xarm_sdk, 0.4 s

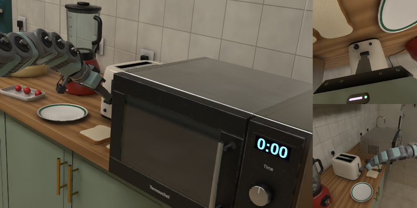R 801 -199 104, 67 -37 -65, 48 87 0, 0. Base. Camera -455 -634 543, 93 19 -32, 23 -97 8
arm.set_servo_cartesian([801.2, -198.9, 103.9, -179.8, 49.7, 151.2])
arm.set_gripper_position(0)
base.move(0.0, 0.0, 0.0)

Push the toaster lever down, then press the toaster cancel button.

arm.set_servo_cartesian([796.1, -191.9, 105.0, -180.0, 49.7, 151.2])
arm.set_gripper_position(3)
base.move(0.0, 0.1, 0.0)
